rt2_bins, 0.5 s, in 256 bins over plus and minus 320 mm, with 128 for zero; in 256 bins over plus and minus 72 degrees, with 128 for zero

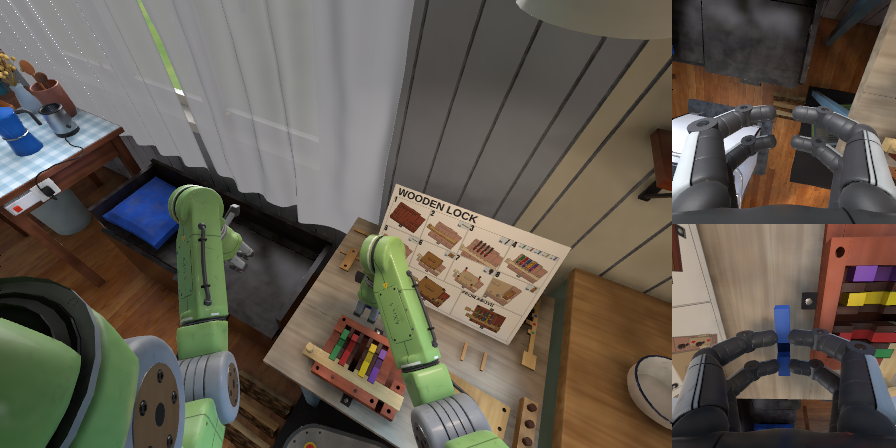R 462 10 885, 2 0 -100, -97 25 -2, 10, tips 18 -13 130, 18 12 130, -18 12 130, -18 -13 131. L 454 381 982, 15 7 -99, -11 -99 -9, 15, tips 18 15 131, 18 -16 130, -18 -16 131, -18 16 131. Base. Camera 107 20 1657, 61 15 -78, 24 -97 0

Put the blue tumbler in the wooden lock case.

0 108 130 129 126 121 56 255 128 128 128 128 128 128 128 127 128 128 129 127 128 128 128 128 128 128 225 128 128 128 128 128 128 128 128 128 128 128 128 128 128 128
